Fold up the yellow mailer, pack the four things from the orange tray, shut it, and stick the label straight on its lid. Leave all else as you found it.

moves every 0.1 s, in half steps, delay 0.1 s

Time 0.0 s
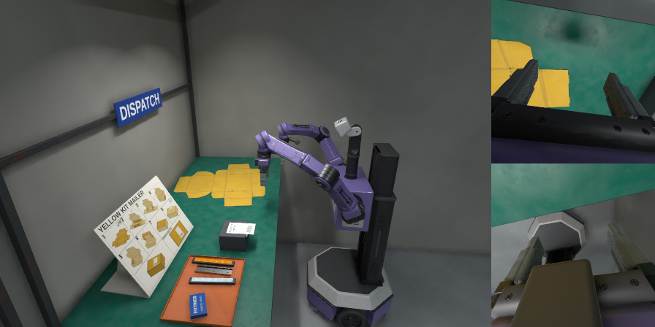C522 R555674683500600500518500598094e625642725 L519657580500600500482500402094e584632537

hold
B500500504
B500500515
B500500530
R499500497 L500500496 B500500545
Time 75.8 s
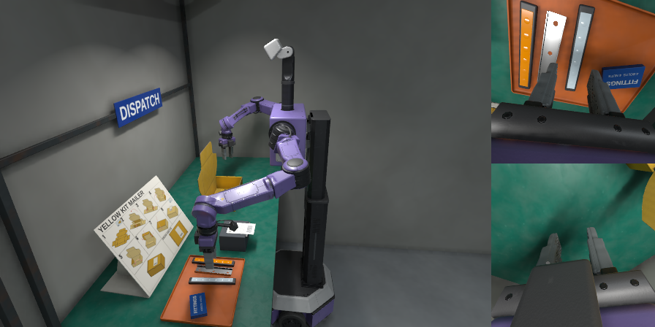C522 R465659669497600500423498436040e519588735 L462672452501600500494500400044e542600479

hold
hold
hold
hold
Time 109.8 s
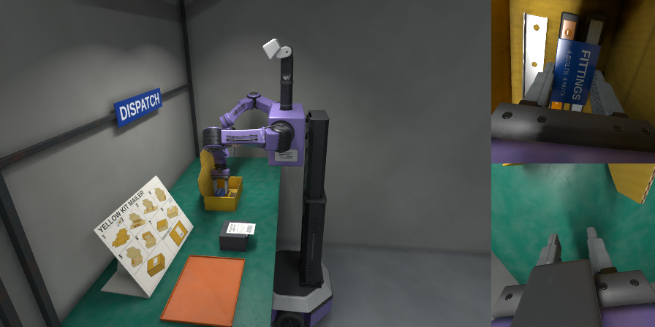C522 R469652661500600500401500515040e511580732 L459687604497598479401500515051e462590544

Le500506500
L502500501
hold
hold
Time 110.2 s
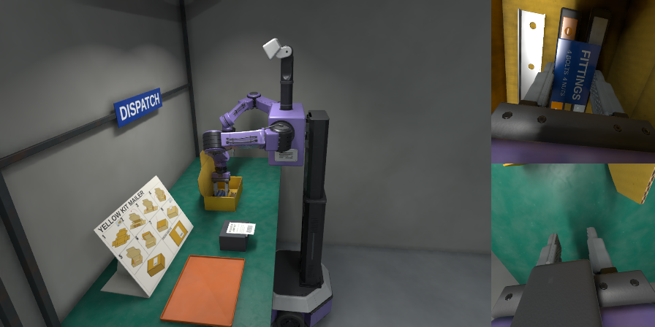C522 R469652661500600500401500515040e511580732 L459689605496598480401499515051e462591545

L500498500501500498510
L500492500501500498506
L499466493
L498438483
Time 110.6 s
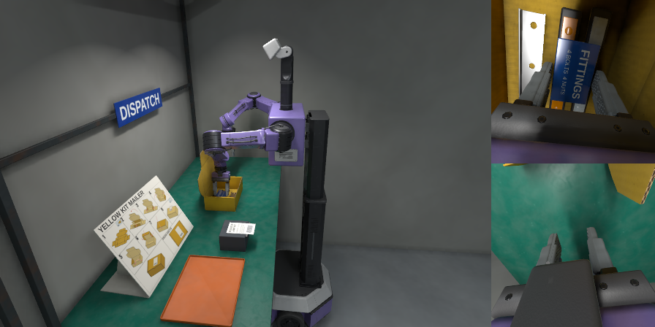C522 R469652661500600500401500515040e511580732 L460687604497598480401500515057e462590544

L494420453502500501500e515448435
L492416427507500499500e529450402
L493414409518500496500e551462357
L493412408528500495500e575476334
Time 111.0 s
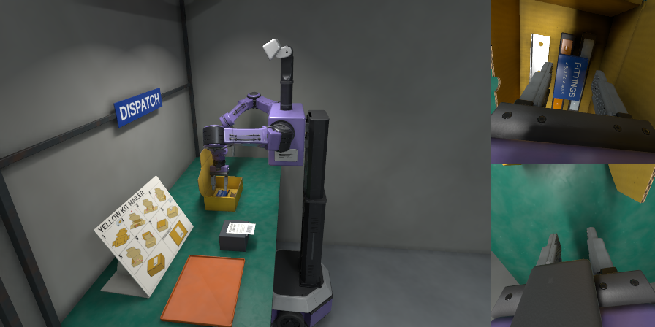C522 R469652661500600500401500515040e511581732 L458672594497599485401499515057e467580527

L496412411535500494500
L497416418535500494500
L498442444525500496500
hold
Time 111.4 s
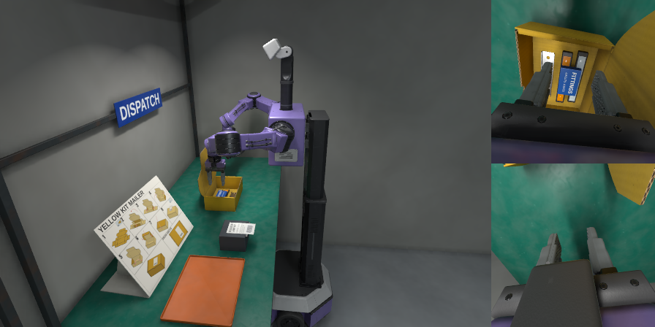C522 R470652661500600500401500515040e511581732 L457657579500600506401499515057e484580500

hold
hold
hold
B499500500
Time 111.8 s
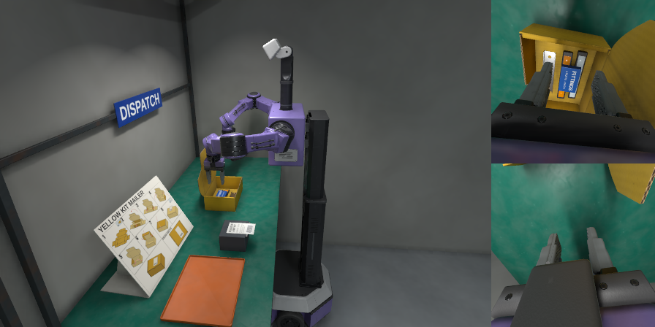C522 R469652661500600500401500515040e511580732 L457657579501600507401500515057e485580499

B492500500
B480500500
B465500500
B452500500
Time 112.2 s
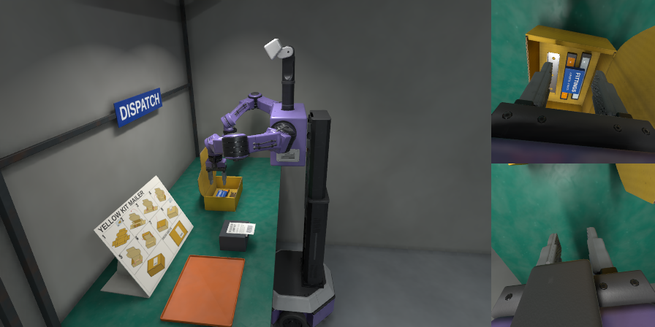C522 R475652660501600500401501515040e519580731 L463657577502600507401501515057e493580498

B442500500
B437500500
B436500501
B440500501
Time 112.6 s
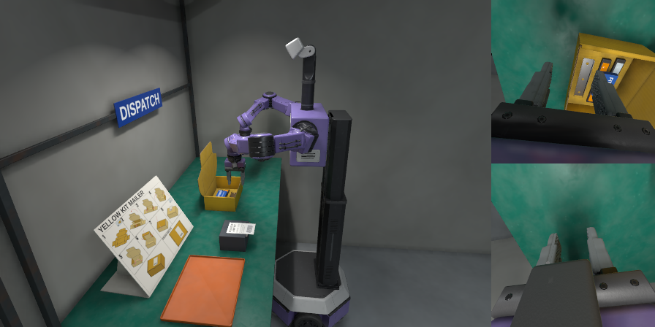C522 R501652656500600500401500515040e543580727 L489657574501600507401500515057e517580494

B447500500
B459500500
B473500500
B488500500
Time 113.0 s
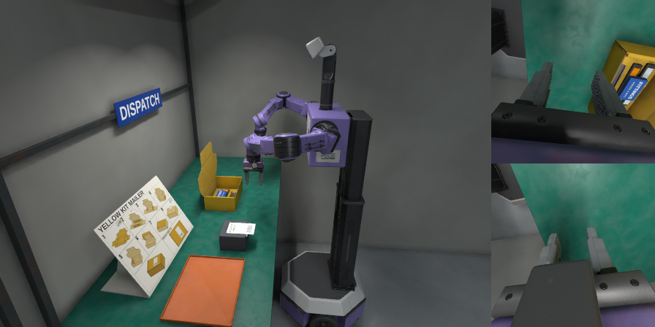C522 R520651654499600500401499515040e560580725 L508656571500600507401499515057e535580492

hold
hold
hold
hold
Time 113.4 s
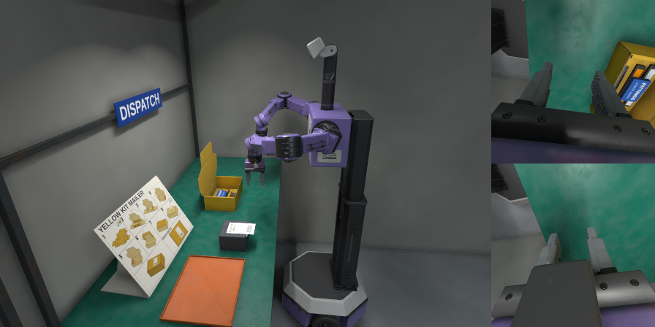C522 R519652654500600500401500515040e561580725 L506657571501600507401500515057e535580492

hold
R458494498485500503500 L457484490
R411492497470500504500 L411468483503500499500
R377488496460500506500e496532503 L376456478
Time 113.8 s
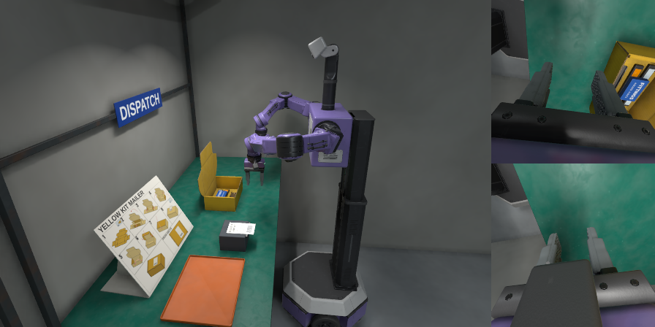C522 R513651653499600492401500515040e561582725 L501654570501600507401500515057e535579492

R374488497459500505500e487534495 L374454477504500500500
R375484495458500507500e481534489 L376454476
R377482496457500508500e475536484 L377454474504500500500
R375482495457500508500 L377452474e466496541
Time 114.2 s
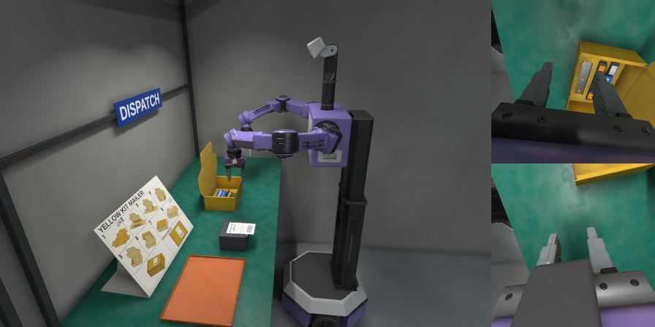C522 R490648653496594467401501515040e558588723 L478646565502600510401500515057e531577497

R374482497458500509500 L375454475504500500500e462498548
R375484504462500507500 L376458480e458502559
R378484511465500506500 L374462488504498502500e453502574
R381486522470500504500 L378472506503498499500e442510603
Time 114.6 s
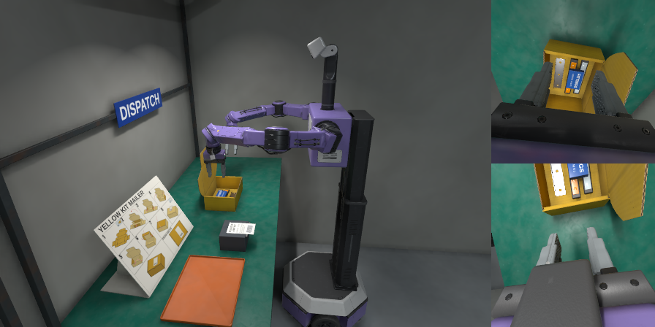C522 R471646653493585448401501514040e552593718 L458639562502599512401501515057e525577504

R390488526476502503500 L382482524e440518627
R422492521485502503500 L419494527503500499500
L461500517
R492498502
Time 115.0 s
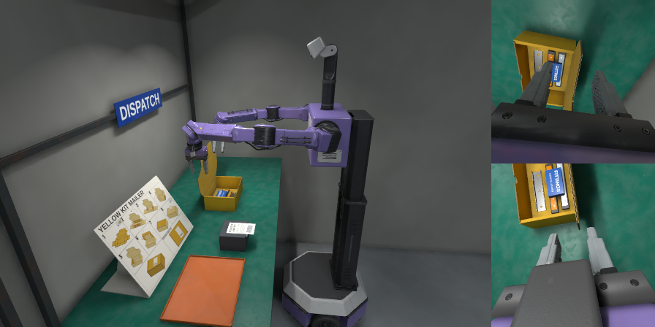C522 R452644658492577436401502514040e540597704 L439636566504599514401502515057e515580526

hold
R503496499500500500500
hold
hold
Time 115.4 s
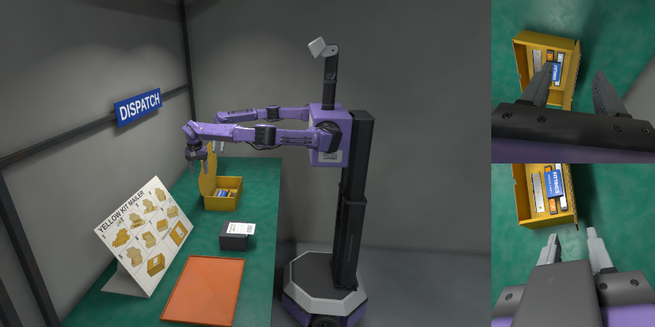C522 R453643657492577436401501514040e540597704 L440636565503599514401501515057e515580526

L497500501
hold
hold
R501498498
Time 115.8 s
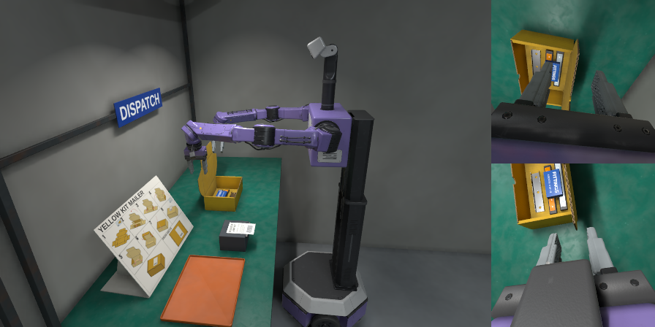C522 R453643657492577436401501514040e540597704 L439636565503599514401501514057e515580526

hold
R500500500
hold
hold
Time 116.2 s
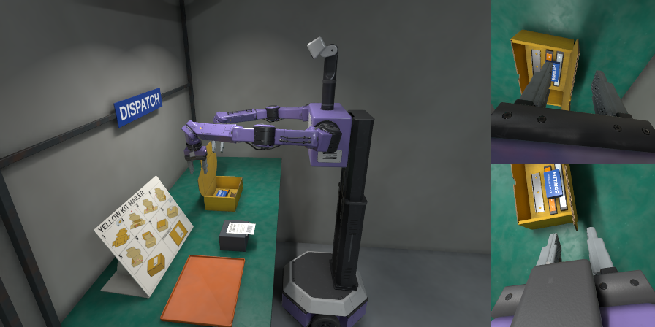C522 R453643657492577436401501514040e540597704 L439636565503599514401501514057e515580526

R499516486500500500484 L501520503500500500467
R496532475 L500542504
R492546464 L501560507
R491544466 L499558506
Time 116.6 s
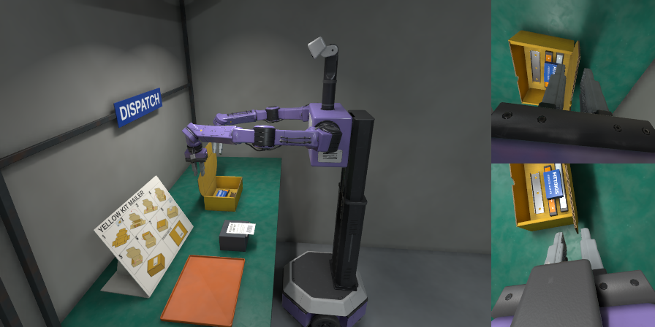C522 R452648654492577436401501514024e539599701 L439642566503599514401501514024e515582526

R496530475 L499538506
R500514488
hold
hold
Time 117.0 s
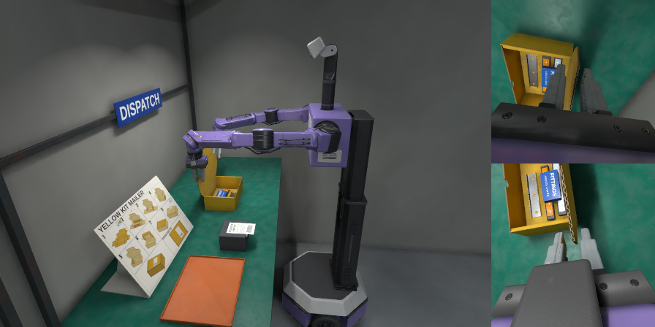C522 R451652651492577436401501514024e538601699 L439647567503599514401501515024e514584527

hold
hold
hold
R499500502 L500500500498500499500
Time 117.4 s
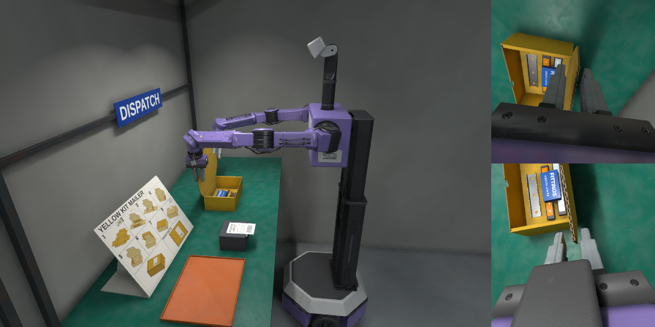C522 R451652651492577436401501514024e538601699 L439647567503599514401501514024e514584527

R499500502
hold
hold
L501500498
hold
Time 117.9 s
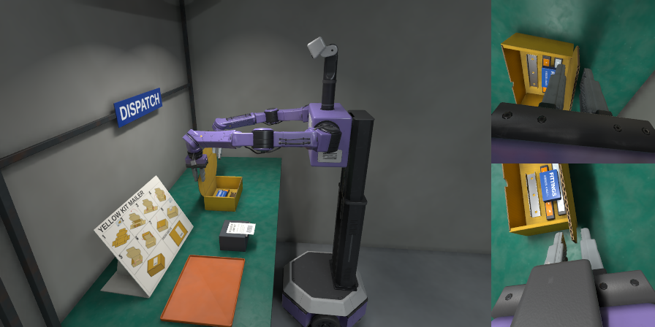C522 R451652651492577436401501514024e538601699 L439647567504599513401502514024e514584527

R500500500
R500500500500500500476 L500500500500500500476
hold
hold
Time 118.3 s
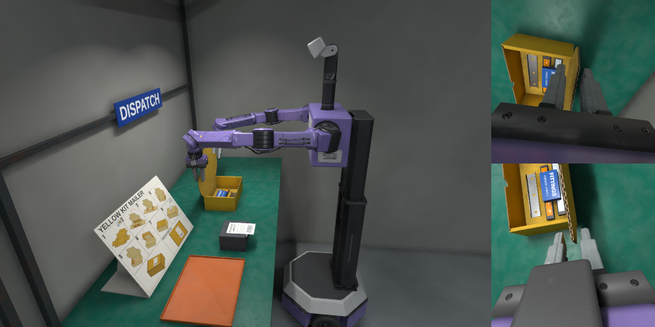C522 R451652651492577436401501514003e538601699 L439647567504599513401502514005e514584527

hold
R504500500500510500500 L504500500500492500500
R513500498500524500500 L512500500502476501500
R521500495500538500500 L518500501501462503500
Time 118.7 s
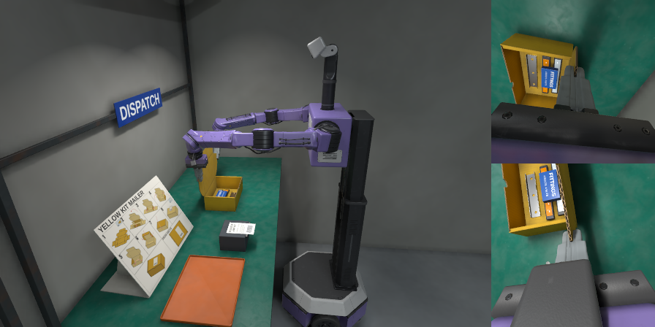C522 R451652651490577437402501518002e540600703 L439647567503599513401501512002e515583526

R527500492499542502500 L521500500501456503500e517486457
R528500490499544502500 L520500502502456501500
R526500489499542502500 L519500503502456501500
R526500487499542502500e534476539 L518500505502456501500
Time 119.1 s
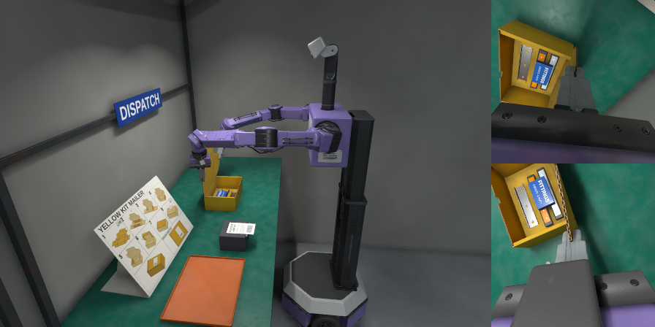C522 R455652650474577441408500540002e547598713 L443647567498599513401499488002e517581520

R524500486500542500500e524474527 L519500506502454501500
R523500483500544500500 L519500506502454501500
R521500482500544500500 L519500506502456501500
R519500481499544502500 L519500508502456501500
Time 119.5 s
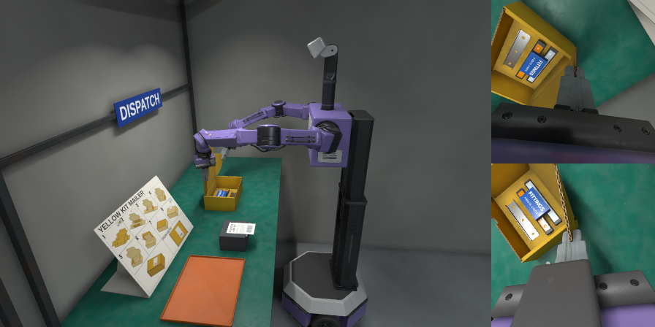C522 R460652647456576452426498567002e552590719 L446647568492599513409498457002e520577515

R518502480499542502500e497466494 L518500510502456501500e508486490
R517502477500542500500e489480487 L518500510502456501500
R517502477500542500500 L517500511502456501500
R515502476500544500500 L516500513502456501500
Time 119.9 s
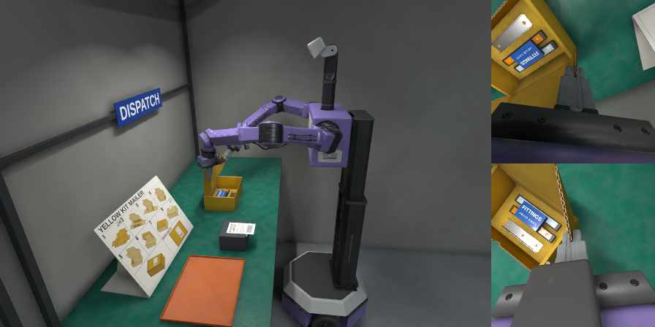C522 R463652644443575466447498585002e551585718 L449647569488599511425498434002e521574513

R512502477499544502500 L515500515504456502500
R509502475499544502500 L513500514504456502500
R506502476499544502500 L512500516504456502500
R504502475499544502500 L510500515504456502500
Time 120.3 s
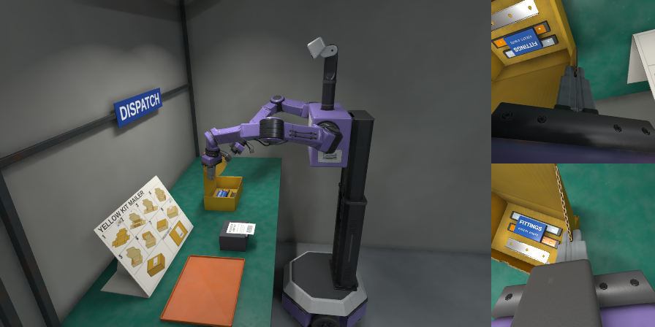C522 R466653639435574483473498596002e547585713 L452647572484598508446498416002e522570515

R504502475499544502500e464508453 L509500516504456502500e500484512
R503504474498542504500 L511500517503458504500e500486512
R504506475498542508500 L512502516503458506500
R509510475500540513500 L517506514507460513500
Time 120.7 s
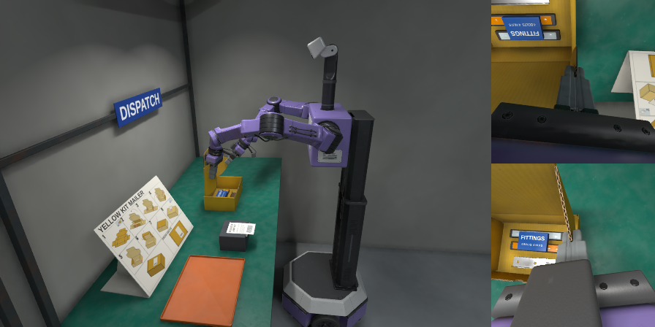C522 R467653635431572501500499600002e540586704 L454647575480598505472499404002e522566517

R512516477500536521500 L523510512507464520500
R517522482500526530500 L528516506508472527500
R520528488503516536500 L533520502509484534500e520478479
R524532493506506540500 L536526497507494538500
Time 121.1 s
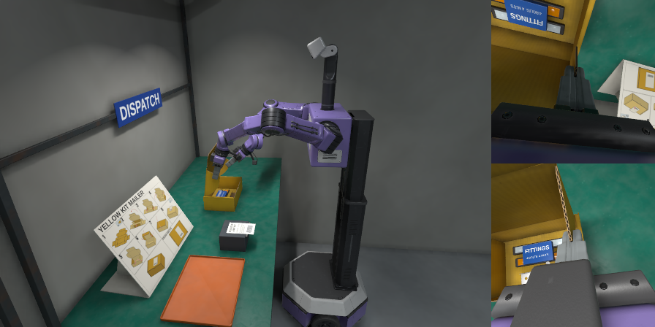C522 R469656631422561515521502598002e536590696 L457650576465593504493501400002e525561515

R523534496507502542500 L537530495506500540500
R522536498508498543500 L532532495505504541500
R518538501510496544500e498566478 L531536494503504540500
R515532501509496534500 L524530497503504531500
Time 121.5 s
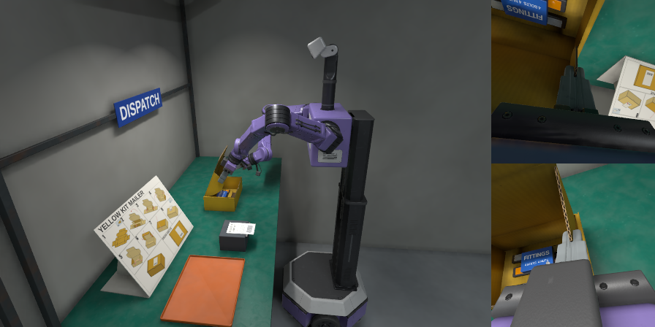C522 R473662630409539517520504598002e535599692 L464655575441580507492503400002e527562511

R509520500506498522500 L514516499502502517500
hold
hold
hold
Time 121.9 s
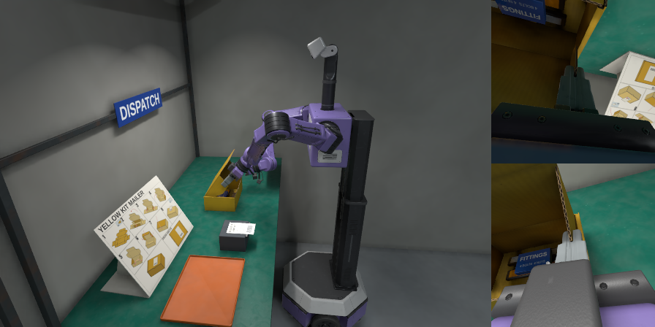C522 R474665630405527517518504598002e535604691 L466658575432572509490503401002e526566509

hold
L502498501499502497540
L507494499499502497540
L523476492497504496540
L535458478493508496516
